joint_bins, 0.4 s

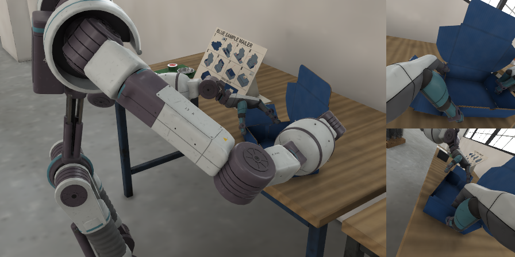R joints 56 42 -60 84 98 -60 -64, 657 -141 855, 1 12 -99, 5 99 12, 0, tips 22 45 151, 25 73 153, 9 56 77. L joints 17 34 -23 106 44 -38 49, 643 113 879, 14 -74 -65, -99 -15 -5, 119, tips 21 17 150, 31 -134 152, 5 -136 152. Torso joints 557. Base. Camera -107 -1374 1741, 27 84 -47, 95 -31 -2

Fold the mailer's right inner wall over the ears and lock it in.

129 126 125 126 121 127 130 0 128 127 128 127 130 128 128 128 128 129 128 128 128 128 128 128 255 128 128 128 132 132 131 126 123 128 128 128 128 128
